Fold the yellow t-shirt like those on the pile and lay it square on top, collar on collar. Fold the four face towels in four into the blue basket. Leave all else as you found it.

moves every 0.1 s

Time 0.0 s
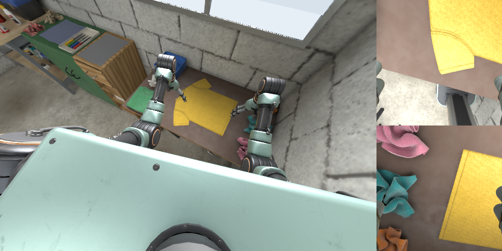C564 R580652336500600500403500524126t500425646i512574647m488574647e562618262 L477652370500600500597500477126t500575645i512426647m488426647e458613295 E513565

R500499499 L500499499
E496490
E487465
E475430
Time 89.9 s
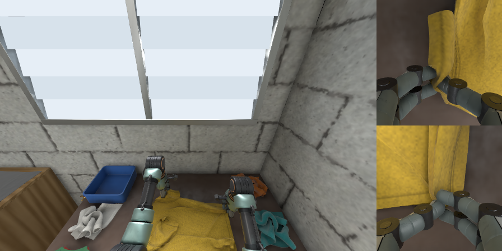C527 R549665341495598517501483599000t500498641i512505644m488505644e550633256 L469660361510599508500508400000t500505641i512493644m488492645e458620279 E500528

R500499504 B495500500
R500499505 B493500500
R499499507 B491500500
R499499510 B489500500
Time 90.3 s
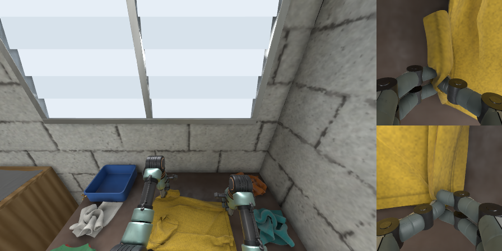C527 R549665344495598517501483599000t500498641i512505644m488505644e551632258 L469660360510599508500508400000t500505641i512493644m488492645e458620278 E500528

R500499511 B488500500
R500499511 B487500500
R500499513 B486500500
R500499515 B484500500
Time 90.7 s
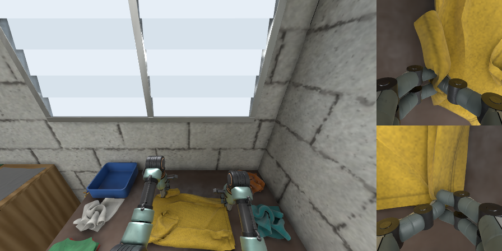C527 R548665349495598517501483599000t500498641i512505644m488505644e551631263 L469660360510599508500508400000t500505641i512493644m488492645e458620278 E500528

R500498515 B484499500
R499498516 B483499500
R499498515 B484500500
R500499516501500500500 B483500500
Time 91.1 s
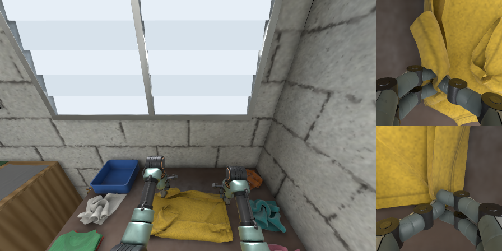C527 R548665356495598517501483599000t500498641i512505644m488505644e552628269 L469660361510599508500508400000t500505641i512493644m488492645e457620279 E500528

R499499516 B483500500
R499499515 B484500500
R500498514 B485500499
R500499513 B485500499
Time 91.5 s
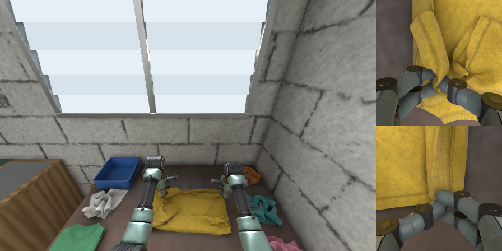C527 R548665363495598517501483598000t500498641i512505644m488505644e553625275 L469660361510599508500508400000t500505641i512493644m488492645e458620279 E500528

R500499512 B486500500
R500499511 B488500500
R500499509 B490499500
R500499508 B492500500
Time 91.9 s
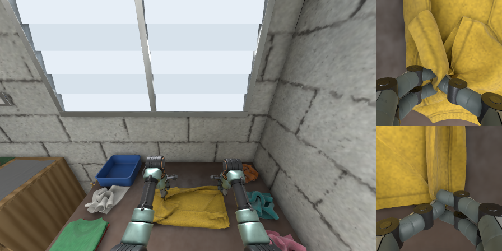C527 R548665369495598517501483598000t500498641i512505644m488505644e553621280 L469660361510599508500508400000t500505641i512493644m488492645e458620278 E500528

R500499506 B494500500
R500499504 B496500500
B497500500
hold
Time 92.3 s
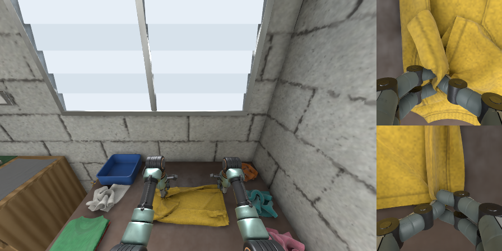C527 R548665370495598518501482598000t500498641i512505644m488505644e553620281 L469660361510599508500508400000t500505641i512493644m488492645e458620279 E500528

hold
hold
R500499493503500500500 L500500496502500497500
R500498487507500501500 L499502493504500493500
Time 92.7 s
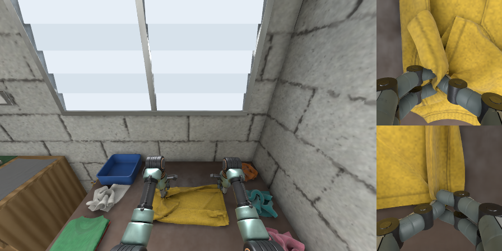C527 R548665369495598519501481598000t500498641i512505644m488505644e553621279 L469660360512599509500509400000t500505641i512493644m488492645e457621277 E500528

R499498483508500501500 L498503490506500492500
R499497484508500501500 L498502489506500492500
R500498485508500500500 L499502490505500492500
R500500484508500501500 L499504492505500491500
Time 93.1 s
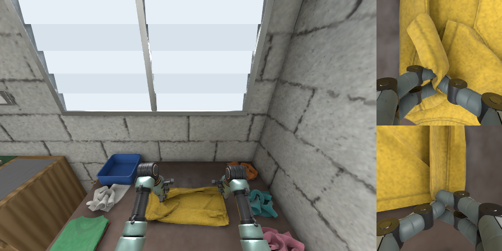C527 R548664364494595530501470595000t500498641i512505644m488505644e553628269 L469661357523596516502516401000t500505641i512493644m488492645e453627271 E500528

R500502483509500502500 L499506491506500491500
R500503480509500503500 L499506489508500491500
R500504478510500503500 L499506487509500492500
R500503479509499503500 L499506488508499492500
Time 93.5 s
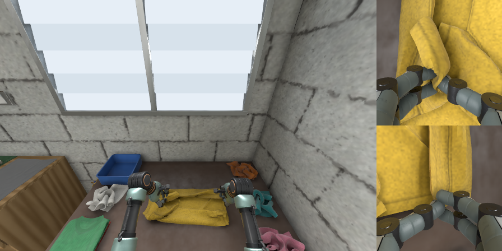C527 R548665356490590542502458591000t500498641i512505644m488505644e553634254 L469664353535590526504526404000t500505641i512493644m488492645e448632261 E500528

R500503486506499502500 L500504492505499495500
L500501497502500498500
Lt500479487
hold
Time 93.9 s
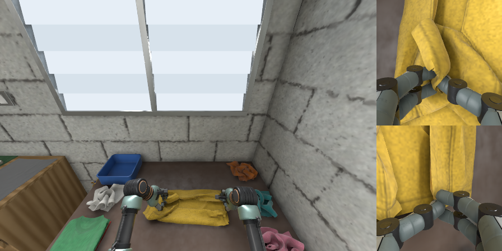C527 R548666353489588547502453588000t500498641i512505644m488505644e554636249 L469665352538587530506530405000t500505641i512493644m488492645e446633257 E500528

hold
R500498498
L500498497
R500498498
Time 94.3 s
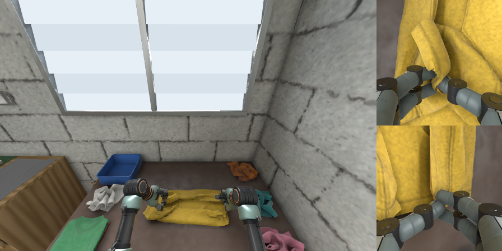C527 R548666353489588547502453588000t500498641i512505644m488505644e554636249 L469665352538587530506530405000t500505641i512493644m488492645e446633257 E500528

R500498499
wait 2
Rt500517489i500483491m500485491 Lt500482489i500517491m500518491
Rt500503497i500496497m500497497 Lt500496497i500504497m500506497
R500499498t500486503i500512501m500512501 Lt500512503i500490501m500492501
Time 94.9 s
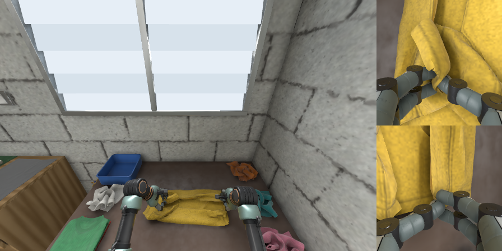C527 R548666353489588547502453588000t500497641i512505644m488505644e554636249 L469665351538587530506530405000t500505641i512493644m488492645e446634257 E500528

Rt500479504i500517502m500517502 Lt500518504i500485502m500486502
Rt500477505i500518502m500518503 Lt500520504i500483502m500484502
Rt500487503i500511502m500511502 Lt500512503i500490502m500490502
Rt500496501i500504501m500504501 Lt500504501i500496501m500496501
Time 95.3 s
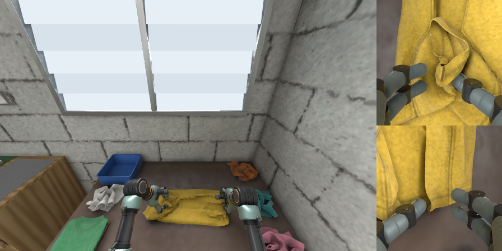C527 R548666353489588547502453588030t500476645i512522647m488523647e554636249 L469665351538587530506530405030t500524646i512477646m488477647e446634257 E500528

hold
L500499498i500501500m500501500
Rt500501500
hold
R500498498
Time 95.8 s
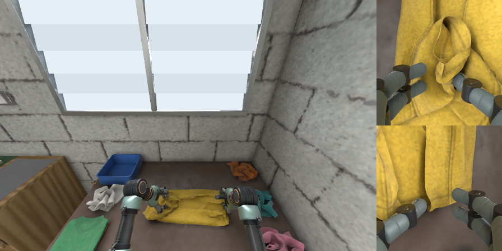C527 R548666353489588547502453588029t500477645i512522647m488522647e554636249 L469665351538587530506530405029t500524646i512478647m488478647e446634257 E500528

L500498498
hold
hold
R500499498
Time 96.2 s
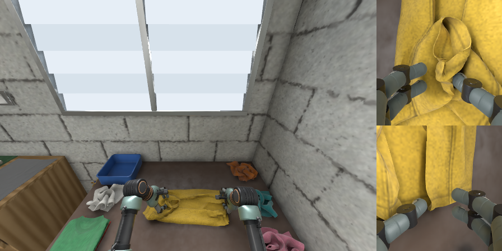C527 R548666353489588547502453588029t500477645i512522647m488522647e554636248 L469664351538587530506530405029t500524646i512478647m488478647e446634256 E500528

R500498495t500497500i500503500m500503500 L500499495t500503500i500497500m500497500
R500497491498500500500 L500498490499500499500
R500497488497500501500t500497500 L500498485499501498500
R500497486497500501500 L499498484499501498500
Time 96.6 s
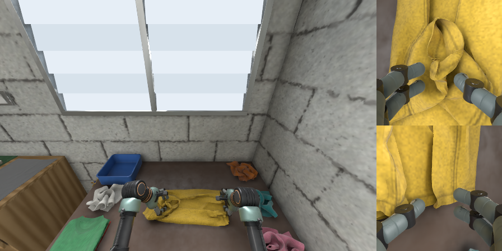C527 R548665350488589545503455589034t500474645i512525647m488525647e554636247 L469664348540587529506529404034t500526646i512475647m488475647e446634254 E500528

R500497486497500500500 L499498484
R499497487496500500500 L500498485498500499500
R500494489495500500500 L499494487497501499500
R501488493493500499500 L495488490495501499500
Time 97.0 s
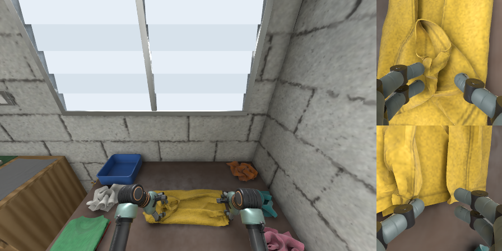C527 R548664344488591540503460592035t500474645i512525647m488525647e553636246 L469663342541587526506526404035t500527646i512475647m488475647e445635250 E500528

R502482496491500498500 L493483493494501499500
R502481497490500498500 L492481494494501500500
R502481497490500498500 L492480495494502500500
R502481496491500498500 L492480494494502500500
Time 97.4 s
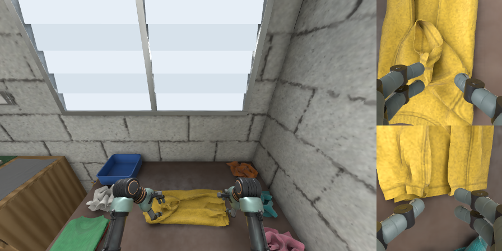C527 R549657343490596528502472596035t500474645i512525647m488525647e553634254 L466656339542589518504518402035t500527646i512475647m488475647e441634255 E500528

R502484496493500499500 L493484495495501500500
R501492497496500499500
L499498498
R500499499
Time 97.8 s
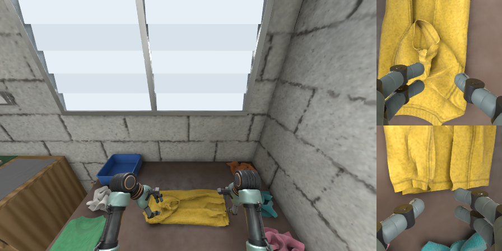C527 R549653342492597521502479598035t500474645i512525647m488525647e552633259 L464652338542590514503514401035t500527646i512475647m488475647e438633257 E500528

hold
hold
hold
R500501500 L501500500
R500501501
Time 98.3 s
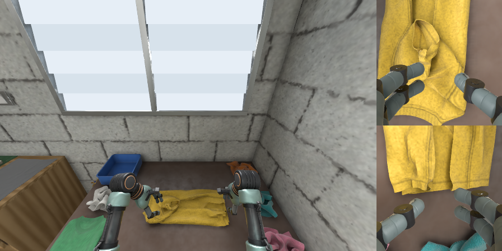C527 R549654342492597521502479598035t500474645i512525647m488525647e552633259 L464653338542590514503514401035t500527646i512475647m488475647e438633258 E500528

R500500500
hold
hold
R498502502497500500500t500492500i500508500m500508500 L504503505499501501500t500502500i500497500m500497500
R496505505495500499500t500487500i500513500m500513500 L508506511497501503500
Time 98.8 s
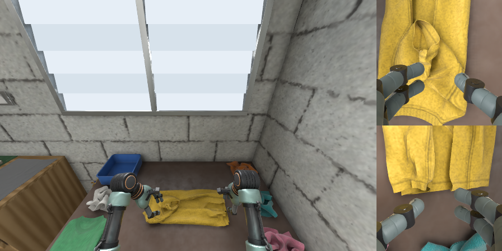C527 R549654343492598520502480598037t500473646i512526647m488526647e552632260 L464653339542590513503513401035t500527646i512474647m488475647e440633259 E500528

R495506507493499498500 L510508515496501503500
R496506507493499497500 L510508515497501503500
R496506507494500497500 L509507514497501504500
R495506506494500497500m500501500 L509507512498500504500
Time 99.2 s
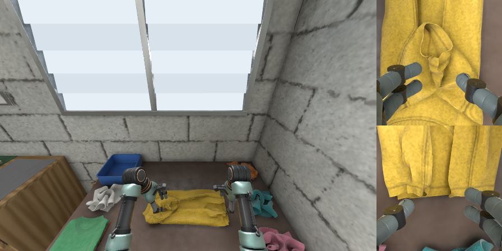C527 R547657345495599510500490599059t500461645i512537647m488538647e549629266 L468657345538592508501508400039t500529646i512472647m488472647e446630265 E500528

R495508504495500498500 L507511507499500502500
R496511503497500499500 L504516501
R497514503498500499500 L503518499500500500500
R497513503 L503517498
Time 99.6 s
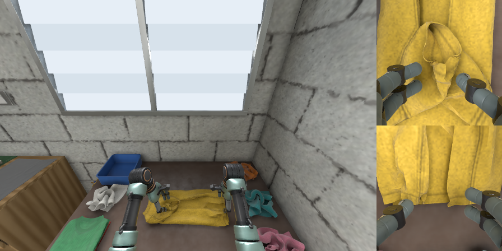C527 R545663348498600504500496600060t500461645i512538647m488538647e548627269 L471664347536593506501507400040t500529646i512472647m488472647e449630266 E500528

R498508502499500499500 L502510499
L501503499
hold
hold
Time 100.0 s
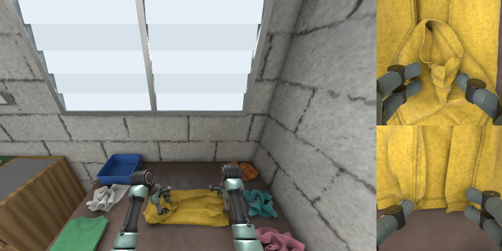C527 R545664348498600503500497600060t500461645i512538647m488538647e547627269 L471666347536593506501507400040t500529646i512472647m488472647e449630265 E500528

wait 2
Lt500496499i500503499m500504499
Lt500488497i500509498m500510498
Lt500481494i500514496m500515496
Lt500482494i500514496m500514496
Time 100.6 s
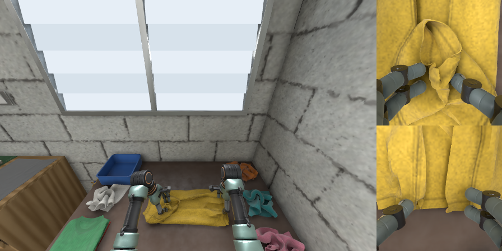C527 R545664348498600503500497600060t500461645i512538647m488538647e547627269 L471666347536593506501507400022t500519643i512479645m488480645e449630265 E500528

Lt500484494i500514496m500514496
Lt500493499i500508499m500507499
hold
Lt500502503i500500502m500500502
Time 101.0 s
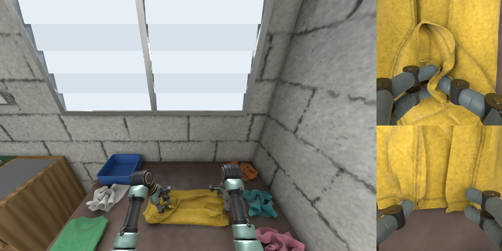C527 R545664348498600503500497600060t500461645i512538647m488538647e547627269 L471666347536593506501507400000t500507641i512490644m488491644e449630265 E500528

hold
Lt500503502
Lt500497500i500504500m500504500
Lt500496499m500504499
Lt500489495i500509497m500509496
Lt500486493i500512495m500512495
Lt500480488i500517492m500517492
Lt500479487i500518491m500518491
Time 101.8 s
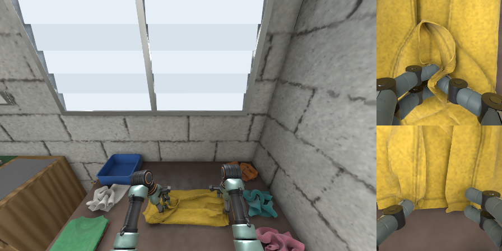C527 R545664348498600503500497600060t500461645i512538647m488538647e547627269 L471666347536593506501507400000t500505641i512492644m488494644e449630265 E500528

Lt500479487i500519491m500518491
hold
Lt500479486
Li500520490m500518491
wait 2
L500499496503499498500t500478486
L499499493507499497500
L499500490509499496500
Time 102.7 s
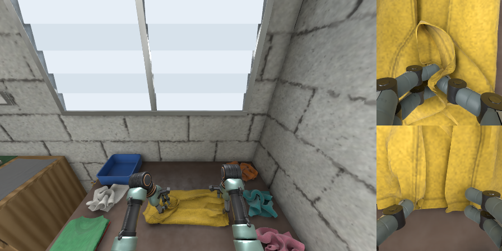C527 R545664348498600503500497600060t500461645i512538647m488538647e547627269 L471666346538592511502511401000t500504642i512493645m488495644e448631262 E500528

L499499490509498496500
L499500491508498496500
L499500491508498497500
L499500491508499497500
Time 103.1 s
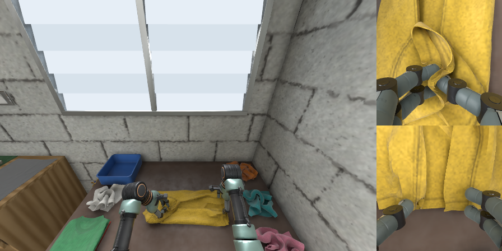C527 R545664348498600503500497600060t500461645i512538647m488538647e547627270 L471666343542588523505523403000t500504642i512493645m488495644e446635252 E500528

L499500492508499496500
L500499494
L500499497502500499500
hold
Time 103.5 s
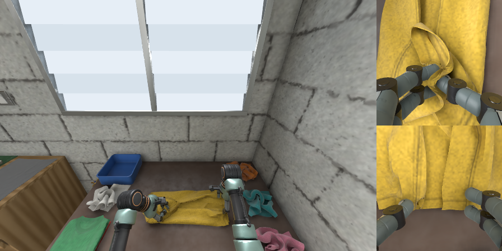C527 R545664348498600503500497600060t500461645i512538647m488538647e547627270 L471666341545584530507530405000t500504642i512493645m488495644e445636246 E500528

hold
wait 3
Li500519490
Lt500487492i500512494m500510495
Lt500504500i500497499m500495500
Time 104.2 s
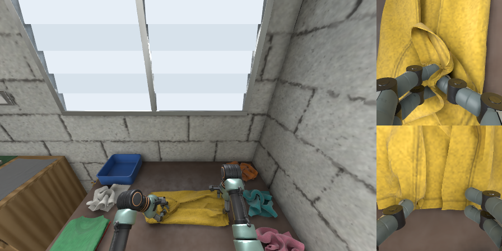C527 R545664348498600503500497600060t500461645i512538647m488538647e547627270 L471666341545584529507530405000t500505642i512492645m488495644e445636246 E500528

Lt500517504i500487502m500485503
Lt500520504i500485502m500482503
Lt500518504i500486503m500485503
Lt500508501i500493501m500493501
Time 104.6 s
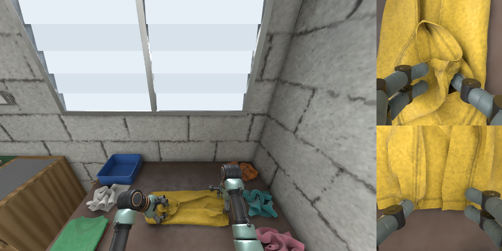C527 R545664348498600503500497600060t500461645i512538647m488538647e547627270 L471666341545584529507530405028t500523645i512478647m488478647e445636246 E500528

Lt500502500i500498500m500498500
Lt500499500
L500499498
hold
L500499498
L500499498
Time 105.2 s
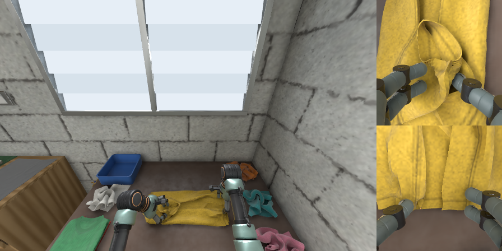C527 R545664348498600503500497600060t500461645i512538647m488538647e547627270 L471666340545584530507530405028t500523645i512478646m488478647e445636246 E500528

hold
L500499498
hold
L500499497t500505500i500496500m500496500
L500498492t500506500i500494500m500494500
L500498487499500499500
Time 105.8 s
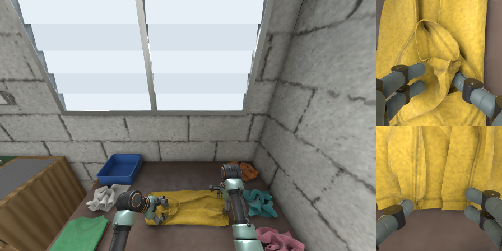C527 R545664348498600503500497600060t500461645i512538647m488538647e547627269 L470666339545584529507530405033t500526645i512475646m488475647e445636244 E500528

L501498485498500498500
L500498485
L500498485499501499500t500501500
L498496486498501499500t500505500i500496500m500496500
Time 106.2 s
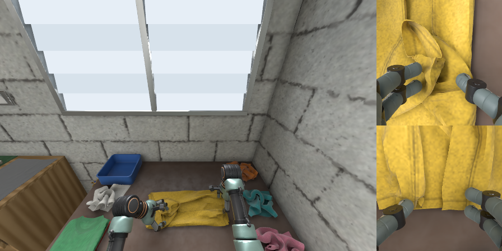C527 R545664348498600503500497600060t500461645i512538647m488538647e547627270 L471665333547584528507528404039t500528645i512472646m488472647e444637240 E500528

L492488492496501502500t500506500i500495500m500495500
L485478499495500505500
L482472504494500507500
L481473504493501507500
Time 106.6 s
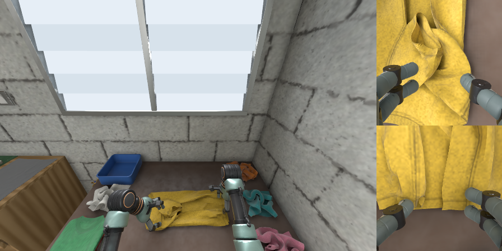C527 R545664348498600503500497600060t500461645i512538647m488538647e547627270 L465658332542588522505521402049t500534645i512468646m488468647e441637245 E500528

L481472504493501507500
L482473503494501507500
L488482502
L496494500499500502500
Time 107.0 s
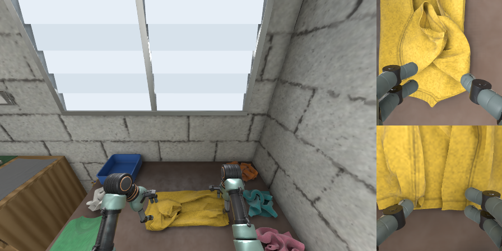C527 R545664348498600503500497600060t500461645i512538647m488538647e547627269 L458649333534593514503514401050t500534645i512467646m488467647e437634256 E500528

hold
hold
hold
hold
R500502499
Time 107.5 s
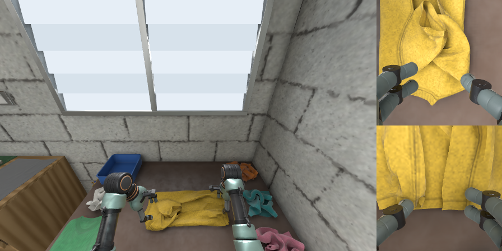C527 R545664348498600503500497600060t500461645i512538647m488538647e547627269 L458649333534593514503514401050t500534645i512467646m488467647e437634256 E500528

R500505499
R500507499
R500506499
hold
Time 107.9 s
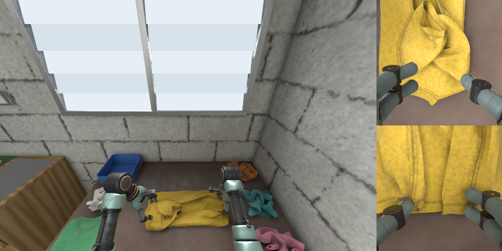C527 R545667348498600503500497600060t500461645i512538647m488538647e547627269 L458649333534593514503514401050t500534645i512467646m488467647e437634256 E500528

hold
R501499499
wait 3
R500500499
R500502499
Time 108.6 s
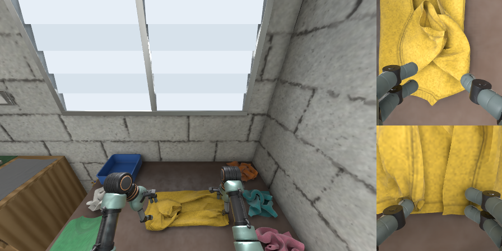C527 R545667348498600503500497600060t500461645i512538647m488538647e548628269 L458649333534593514503514401050t500534645i512467646m488467647e437634256 E500528

R500503499
R500503499
R500503499
R500503499
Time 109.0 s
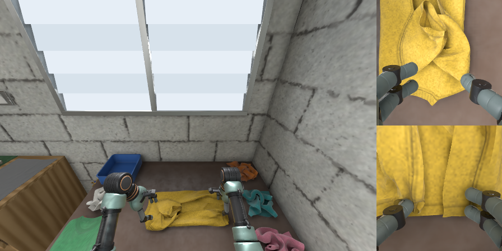C527 R545669348498600503500497600060t500461645i512538647m488538647e548628268 L458649333534593514503514401050t500534645i512467646m488467647e437634256 E500528

R500503499
R500503499
R500504499
hold
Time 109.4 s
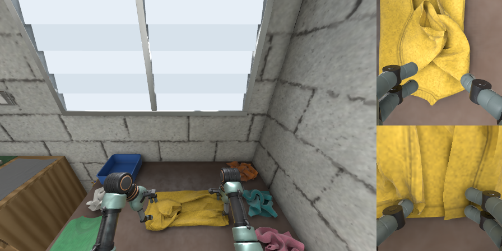C527 R545670349498600503500497600060t500460645i512538647m488538647e548628269 L458649333534593514503514401050t500534645i512467646m488467647e437634256 E500528

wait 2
R500502499
hold
Rt500501501
Ri500500499
hold
R500503499t500501500
Rm500501500
Rt500504499i500497500m500497499
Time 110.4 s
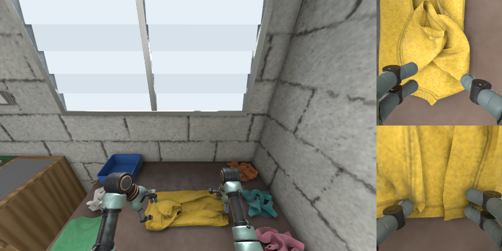C527 R545670349498600503500497600060t500461646i512538646m488538647e548628269 L458649334534593514503514401050t500534645i512467646m488467647e437634257 E500528

R500502499t500511498i500492500m500492499
Rt500519497i500486499m500486498
Rt500520496i500486498m500486498
R500502500t500519496i500485498m500485498
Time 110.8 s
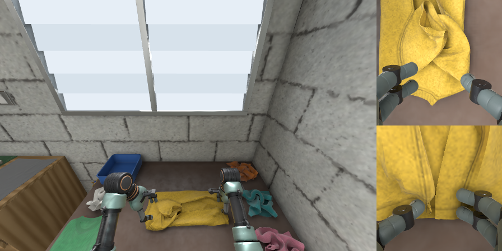C527 R545670349498600503500497600031t500477643i512526645m488526645e548628269 L458649333534593514503514401050t500534645i512467646m488467647e437634256 E500528

Rt500510499i500490499m500490499
R500501498t500503501i500495500m500494500
R500502498t500498502i500498501m500497501
hold
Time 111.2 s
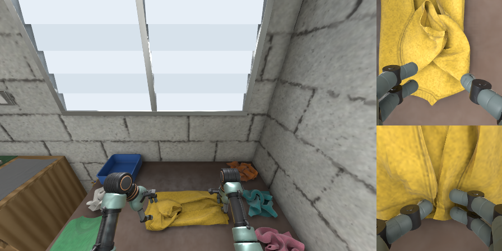C527 R545671349498600504500496600019t500483642i512519645m488520645e548628269 L458649333534593514503514401050t500534645i512467646m488467647e437634256 E500528

Rt500497502i500500501m500499501
R501503498t500496502m500500501
Ri500501501
Rt500495502i500502501m500501501
Rt500491502i500506501m500505501
Rt500487502i500510501m500510501
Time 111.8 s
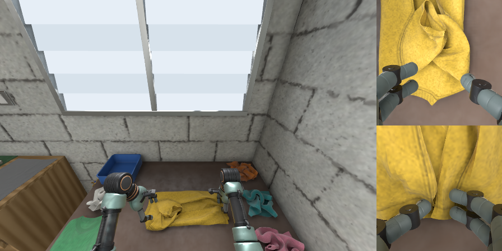C527 R545670349498600504500496600022t500481643i512520646m488520645e548628269 L458649333534593514503514401050t500534645i512467646m488467647e437634256 E500528

Rt500486502i500511501m500511501
Rt500486502i500511501m500511501
Rt500487502i500509501m500510501
R500503498t500488503i500508501m500509502
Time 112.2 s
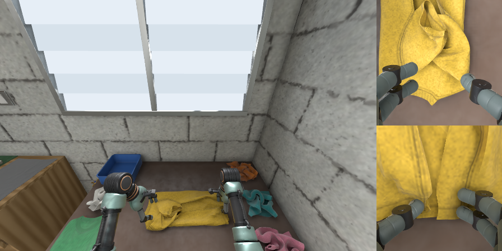C527 R545670349498600504500496600040t500473644i512530646m488529646e548628269 L458649334534593514503514401050t500534645i512467646m488467647e437634256 E500528

Rt500488503m500508502
Rt500498501i500499500m500500501
Rt500507499i500492499m500493499
Rt500514496i500486497m500487497
